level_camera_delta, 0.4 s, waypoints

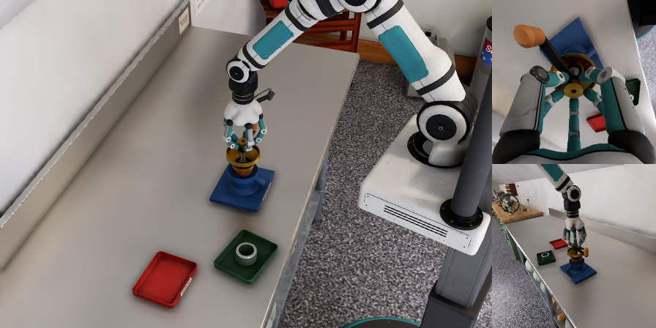R -4 1151 1412, 0 100 0, -27 0 -96, 37, tips 0 -28 146, 26 -9 146, 16 21 146, -15 21 145, -25 -8 146. Base. Camera 1335, 0 66 75, 100 0 0

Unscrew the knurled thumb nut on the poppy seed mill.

R500500500500600500504t500500500i500500500m501502501r498502501l498500501 B500500500
